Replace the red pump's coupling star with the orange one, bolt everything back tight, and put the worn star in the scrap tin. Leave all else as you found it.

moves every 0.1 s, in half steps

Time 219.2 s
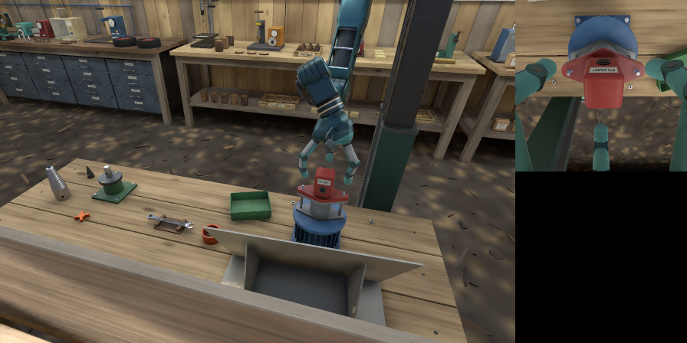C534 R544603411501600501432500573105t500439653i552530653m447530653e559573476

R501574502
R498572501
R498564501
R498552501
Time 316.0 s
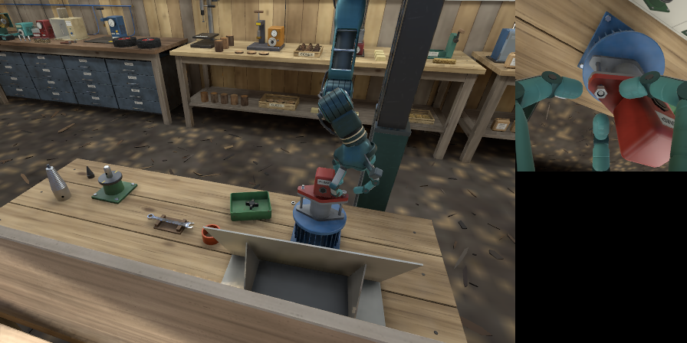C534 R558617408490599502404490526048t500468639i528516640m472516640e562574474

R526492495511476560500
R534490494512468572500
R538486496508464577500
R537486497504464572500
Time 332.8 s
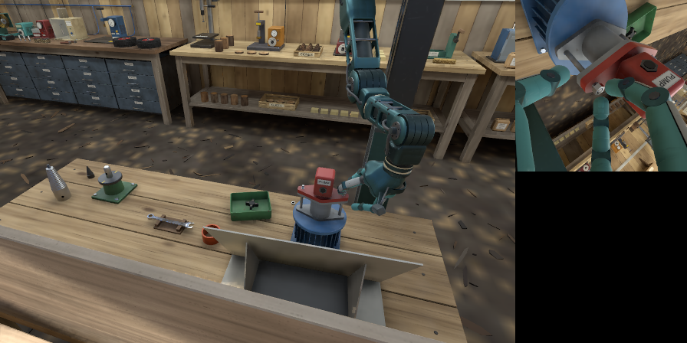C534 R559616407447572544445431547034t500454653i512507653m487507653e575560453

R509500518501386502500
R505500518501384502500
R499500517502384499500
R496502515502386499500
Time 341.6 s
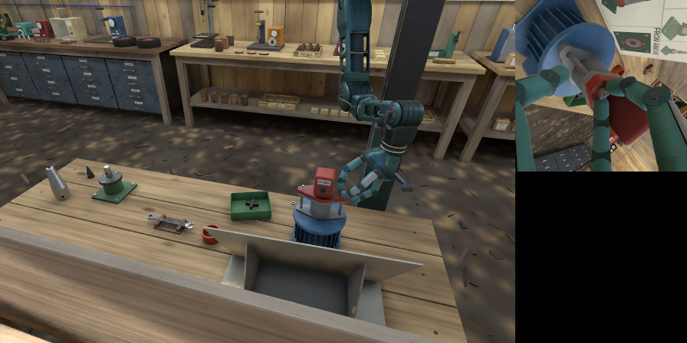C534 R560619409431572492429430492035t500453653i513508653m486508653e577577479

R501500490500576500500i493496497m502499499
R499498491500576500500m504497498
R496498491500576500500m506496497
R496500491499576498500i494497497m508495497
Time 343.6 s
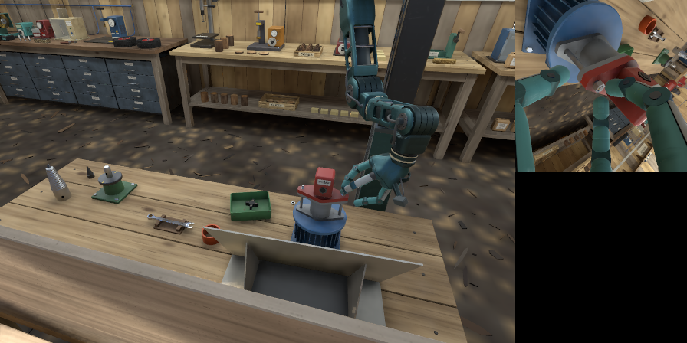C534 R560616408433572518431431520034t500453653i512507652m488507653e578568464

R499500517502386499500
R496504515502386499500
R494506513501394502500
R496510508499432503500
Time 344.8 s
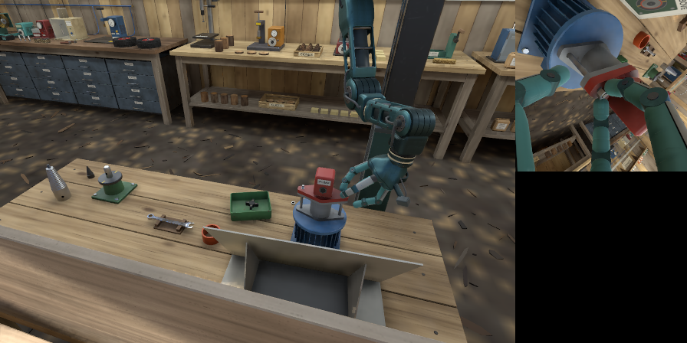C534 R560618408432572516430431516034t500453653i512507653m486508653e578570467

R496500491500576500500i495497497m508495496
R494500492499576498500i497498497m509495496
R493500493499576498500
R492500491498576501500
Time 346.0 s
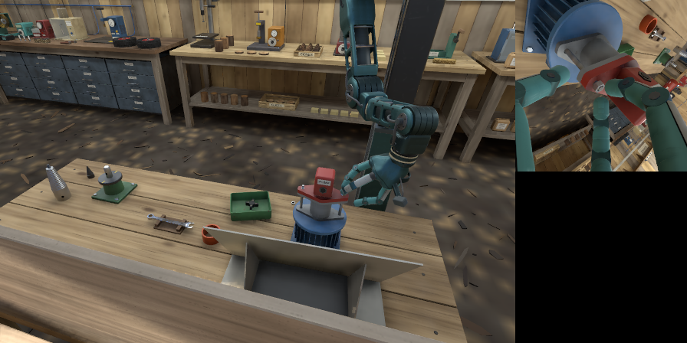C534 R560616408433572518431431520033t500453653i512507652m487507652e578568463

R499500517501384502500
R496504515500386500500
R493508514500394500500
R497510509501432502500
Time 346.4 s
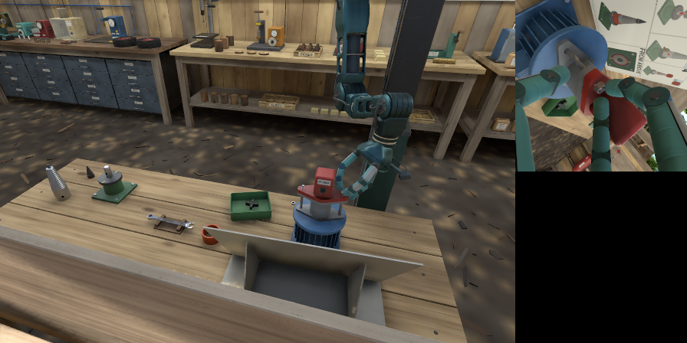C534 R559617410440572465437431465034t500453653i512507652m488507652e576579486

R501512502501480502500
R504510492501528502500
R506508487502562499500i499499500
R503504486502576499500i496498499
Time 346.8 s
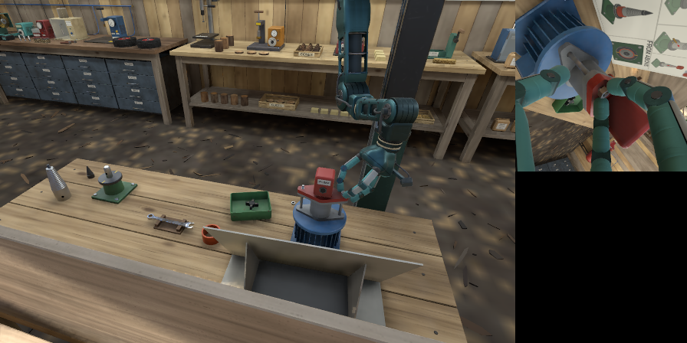C534 R560619410435572477432430476035t500453653i514508653m487507653e577578483

R501500487500578500500i494497499
R501498490500576500500i493496498m503499500
R499500491500576500500m504497499
R496500491500576500500i494497497m506496498
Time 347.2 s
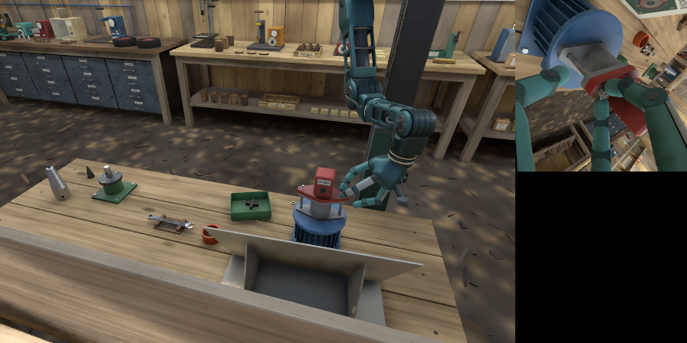C534 R560619408433571521432430521034t500453653i512507653m486508654e578570467

R494500492499576498500i496497497m508496497
R494500492499576498500i497498497m509495495
R493500493499576498500
R490500492497576499500
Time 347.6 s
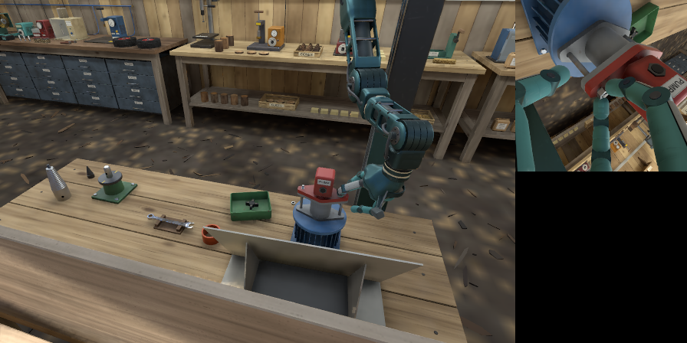C534 R559619407452572550450430551034t500453653i513507652m488507653e575560453

R490498492498572501500
R494490494500544500500
R498482497i500500501m500500499
R500488500m498501501
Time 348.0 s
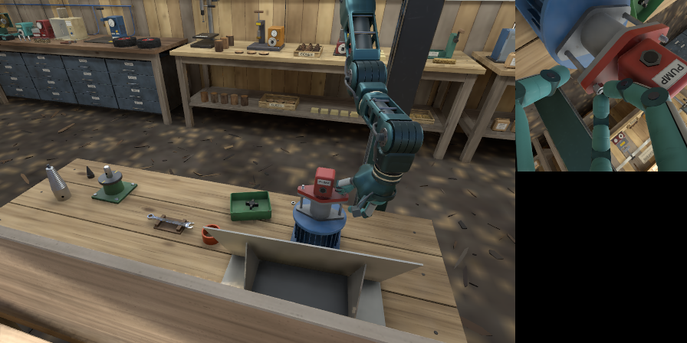C534 R558616406471572563470430565030t500453653i511506652m491505651e571553447

R501496502500500500500m494503503
Rm498501501
hold
R501500502500492500500
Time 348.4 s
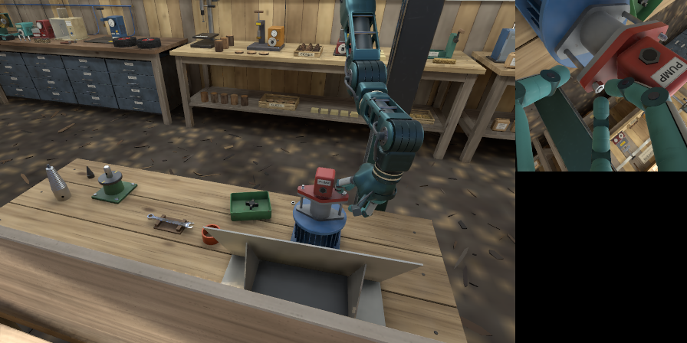C534 R558616406471572564470430565033t500453653i512507653m488507653e571553447

R506500506500452500500
R511500509500410500500
R514500514500388500500
R512498518500384500500
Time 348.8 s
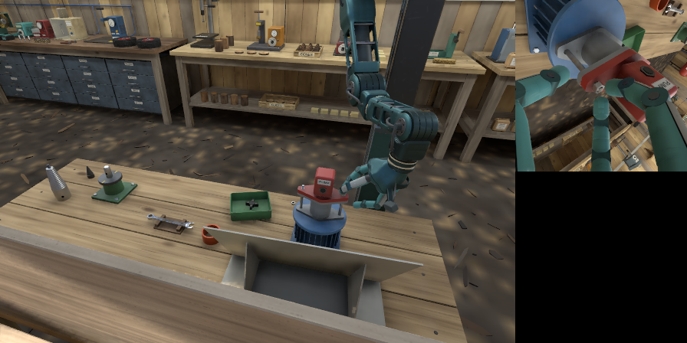C534 R560616407439572532436431533033t500453653i512507653m488507652e577564458

R505500518500386500500
R498502518500386500500
R494504516501386502500
R494506513501394502500
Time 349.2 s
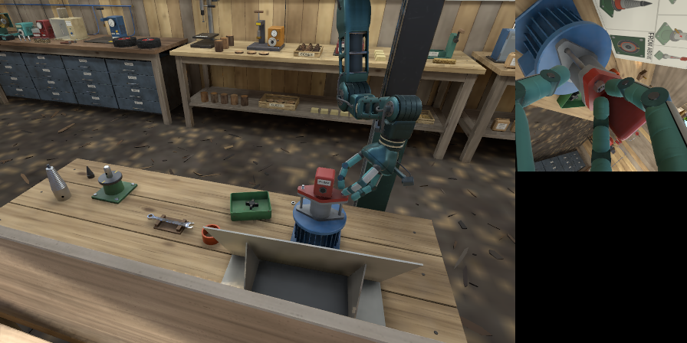C534 R559616410435572475433431474033t500453653i512507653m488507652e577577481

R497510507500434500500
R500514500500480500500
R503510493501528502500i500500499
R505506489503560501500
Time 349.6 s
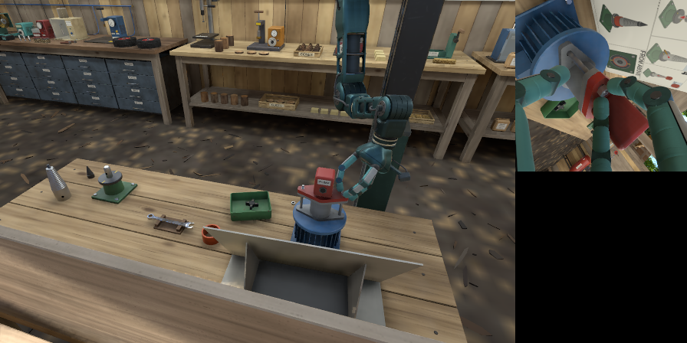C534 R560618410436572472434430472035t500453653i514508653m488507652e576579486

R503504486502576499500i496498497
R501502487500578500500i494497497
R501500490500576500500i493496497m502499500
R499498491500576500500m504498500
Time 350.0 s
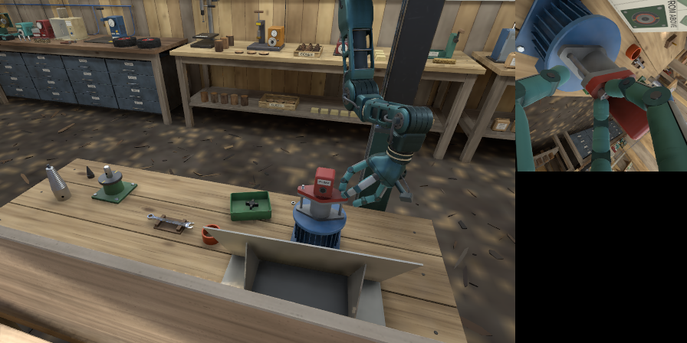C534 R560619408431572506429430506035t500453653i512507652m486508653e578573471

R496498491499576498500i494496499m506497499
R496500491499576498500m507496497
R494500492500576500500i495497500m507496496
R491500494500576500500
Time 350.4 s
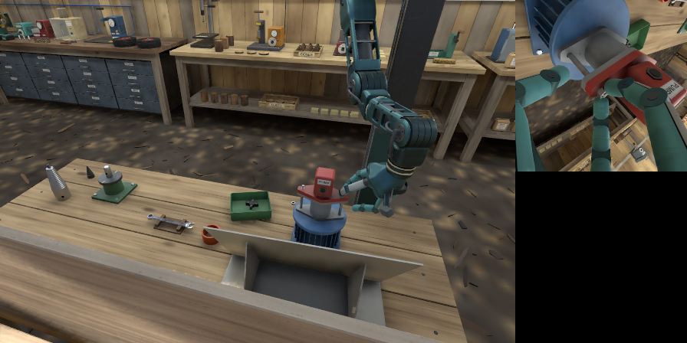C534 R559618407448571547447430547034t500453653i512507654m487507654e577562456

R491502494497576499500
R491500494497572499500
R493492497500544500500
R498484501500508500500
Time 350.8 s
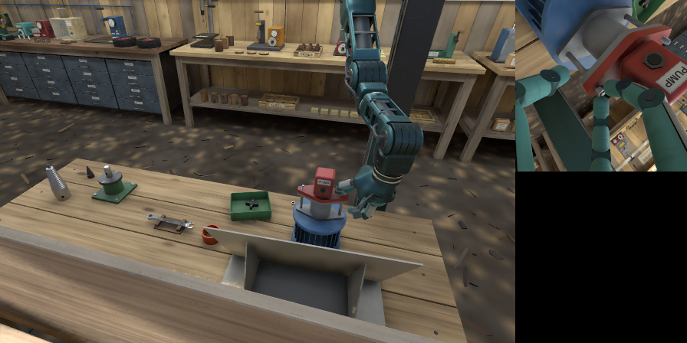C534 R558618406471572563470430565031t500453653i511506654m489507653e571553446

R506486506499454498500i503502499m499500500
R512494511499408498500i505503500
R516500516500388500500i504502500
R511500517499384503500
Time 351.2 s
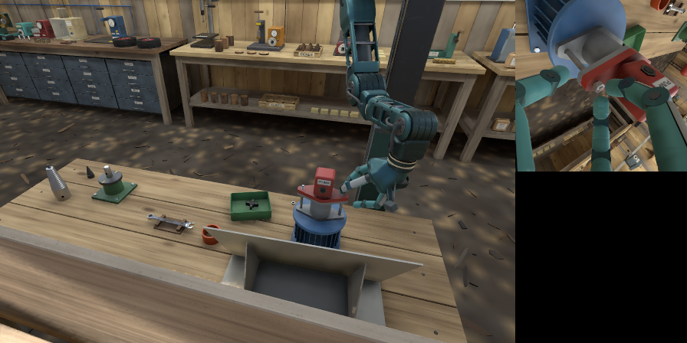C534 R560616408439572532436431534033t500454653i512507653m488507652e577564458

R505500518501384502500
R498500518501386502500
R494504516500386500500
R494506513500394500500
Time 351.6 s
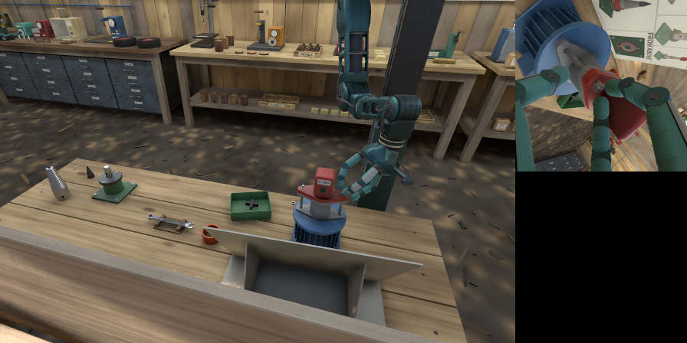C534 R559616409433572481430431481033t500453653i512507653m488507652e577577481

R498510508501434502500
R501514502501480502500
R503512493501528502500
R504508488503562501500
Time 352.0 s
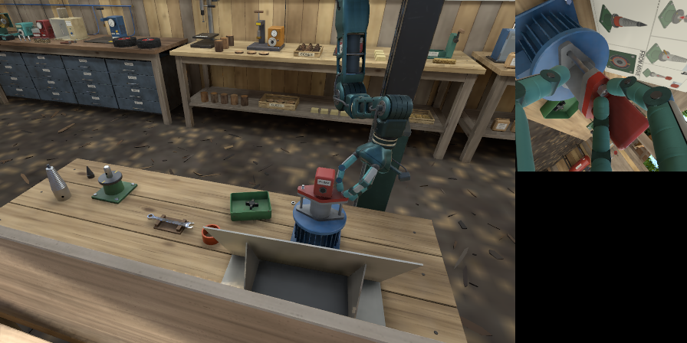C534 R560618410436572472434430471035t500453653i514508653m488507653e576579487

R503504486502576499500i497498499
R501500487500576500500i495497498
R501500490500576500500i493496497m502499499
R499500488499576498500i493496497m504498498
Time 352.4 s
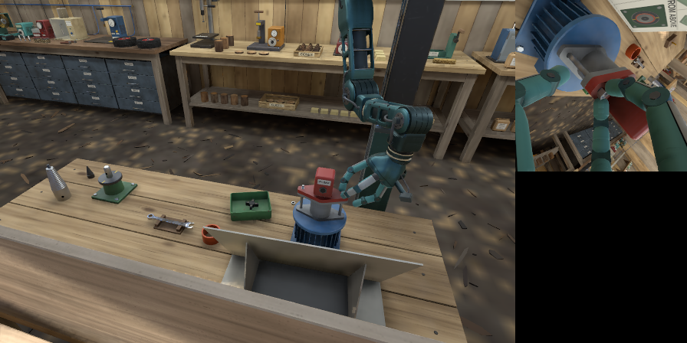C534 R560619408431572511429430511034t500453653i512507653m486508653e578573471

R498500489499576498500m505497498
R494500492499576498500m507496497
R494500492500576500500m508495496
R493500493500576500500
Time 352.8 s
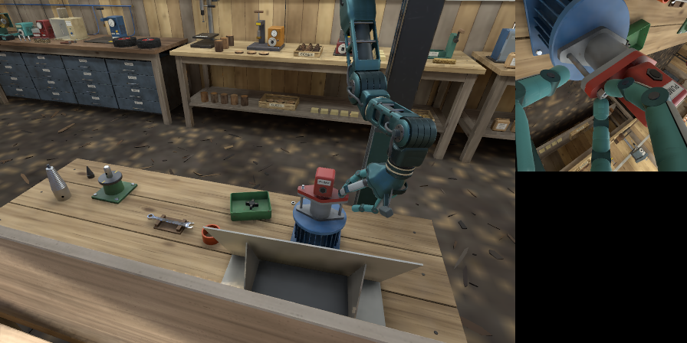C534 R559619407448571547447430547034t500453653i512507652m487508653e576563456

R491500494499576498500
R491498494497570499500
R495490496498544501500
R500482500500516500500i501501500m502499499
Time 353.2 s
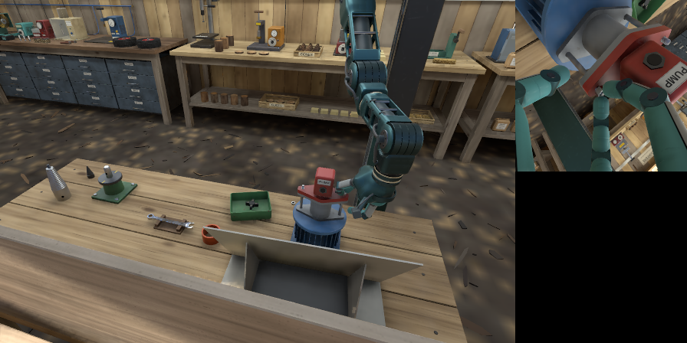C534 R558617406471572563470430565028t500453653i509505651m491505651e571553447

R501486502i504502501
Rm497502502
Ri502501501
hold
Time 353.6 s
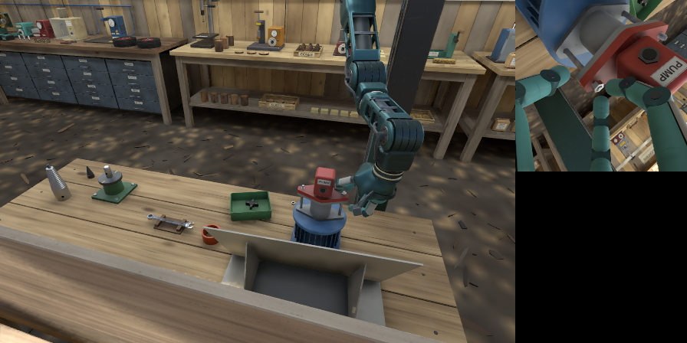C534 R558616407471572563470430565033t500453653i513507652m489506652e571554447

R500500500500492500500
R505500504500452500500
R511500509500410500500
R514500514500390500500
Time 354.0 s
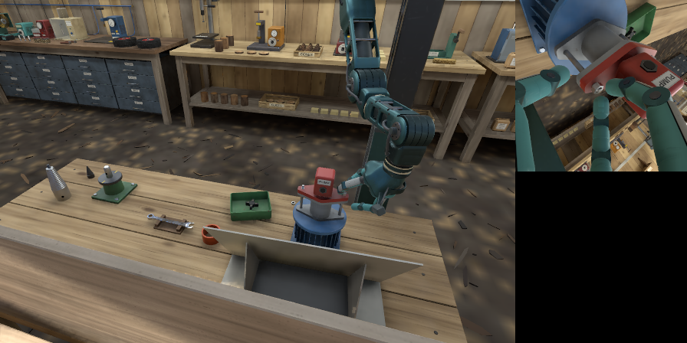C534 R559616407447572545445431546033t500453653i513507653m488507653e575560453

R511500517500386500500
R505500518500384500500
R498500518500386500500
R494504516500386500500
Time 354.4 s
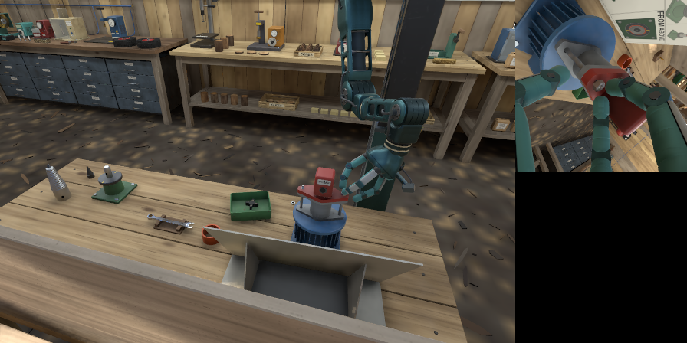C534 R560616409432572489429431489033t500453653i513507653m488507653e578575475

R494508513501394502500
R497512507501432502500
R500514500501480502500
R504510492500528500500i499499500
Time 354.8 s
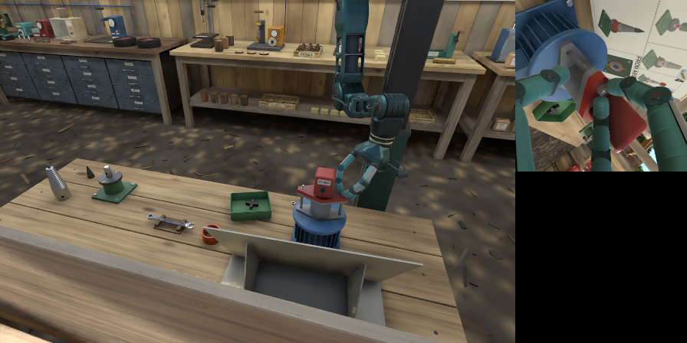C534 R559618410440572464438430464035t500453653i515508653m488507653e575580488

R504506488502562499500i497498499
R503502486502576499500i494497498
R501500487500578500500i493496497m501500499
R501500490500576500500i493496496m502499498
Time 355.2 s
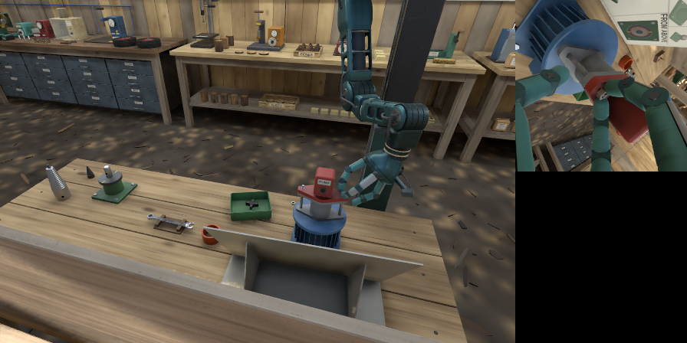C534 R560619408430572501428430501034t500453653i512507653m486508653e578575475

R499500491500576500500m504498497
R496500491500576500500m506497497
R494500492499576498500i495497497m507496496
R494500492499576498500
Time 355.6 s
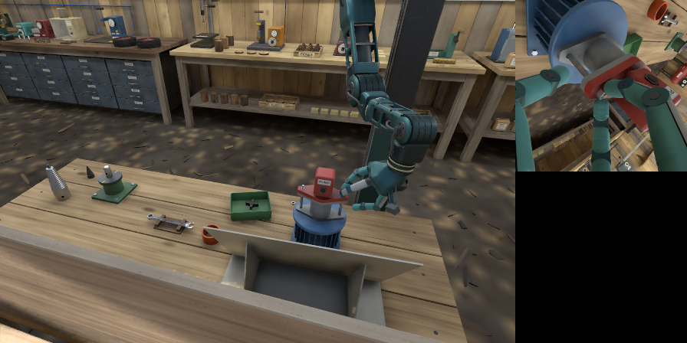C534 R559619407442572539440430540034t500453653i511506652m486508652e577565460

R494500492499576498500
R493500493500576500500
R491498494498572501500i501501501m502499501
R495490496498544501500i502501502m503498501
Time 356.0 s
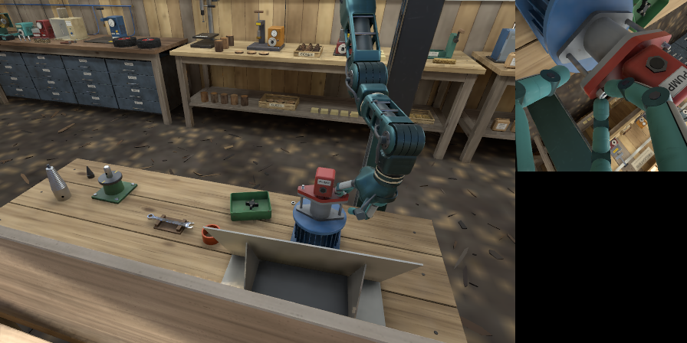C534 R558619407467571561466430563034t500453653i511507652m487508652e572554447

R500482500499508498500i503502502m505497500
R506486506499454498500i501501501m506496499
R512494511500410500500i499500500m501499499
R514500514501388502500i499499499m498501500
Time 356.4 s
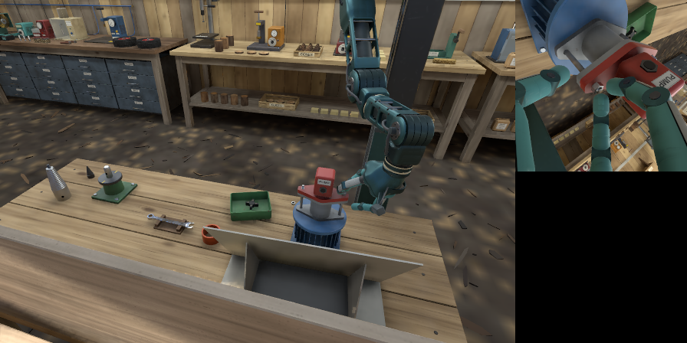C534 R559616407447572545445431547031t500453653i513508653m491505652e575560453

R509500518500384500500m497502500
R505500518500384500500
R499500517501386502500
R495504518501386502500
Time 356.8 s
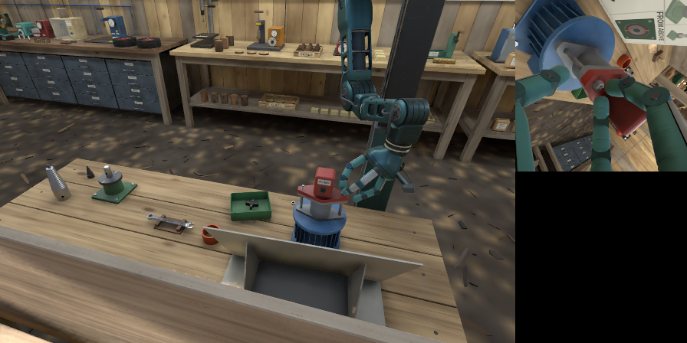C534 R560616409432572489429431489033t500453653i512507653m489507653e578575475

R494508516500394500500
R497512509500432500500
R500514500501480502500
R503510491501528502500
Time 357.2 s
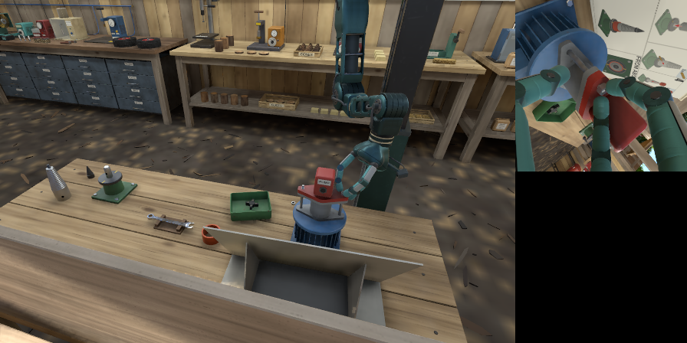C534 R559618410440572464438430464034t500453653i514508653m488507653e575580489

R506508487503562501500i498499500
R506504487502576499500i496497499
R502500489500578500500i494496498
R501500490500576500500i494496497m502499498
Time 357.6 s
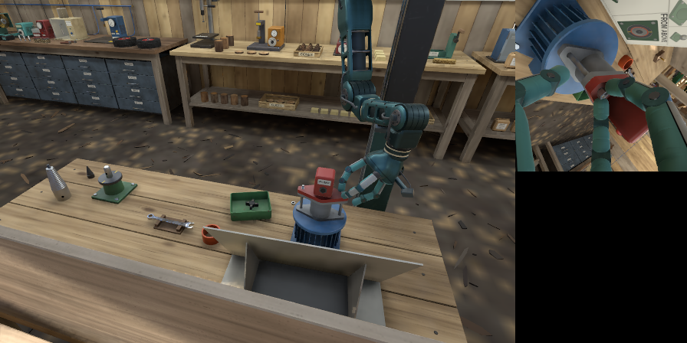C534 R560619409430572497428430496035t500453653i513507653m486508653e578575475

R498500489499576498500m504498498
R496500491499576498500i494497496m505497497
R494500492500576500500m507496496
R494500492500576500500i495497497m508495496
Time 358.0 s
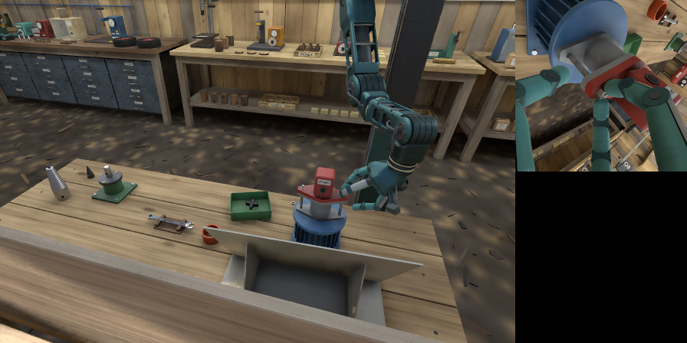C534 R559619407439571534438430535034t500453653i512507652m487508653e577565459

R492500491499578498500i496498498m509495496
R490500492497576499500
R491498494497570499500
R495490496500544500500
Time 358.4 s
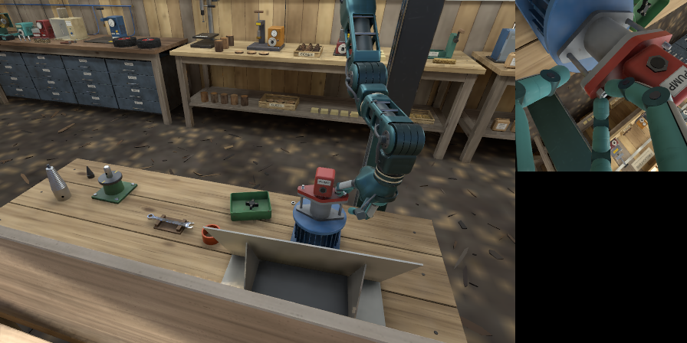C534 R558618407470572563469430564032t500453653i511507652m488507652e572554448

R499482498500516500500
R500486500i502501502m498501502
Ri503502502m491505504
Rm493504503
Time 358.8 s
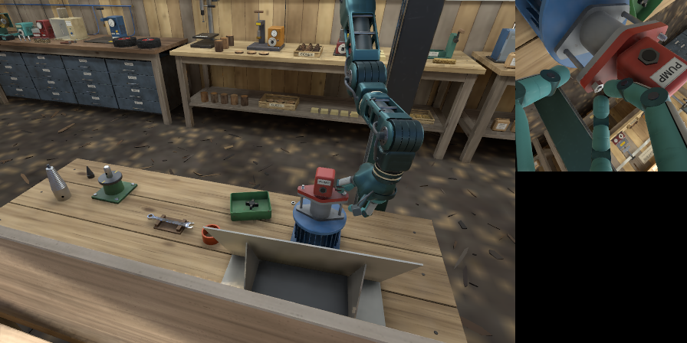C534 R558616406471572563470430565033t500453653i511506652m488507653e571554447

Rm498501501
R500500500500492500500m501499499
R505502504500452500500
R511502509500410500500
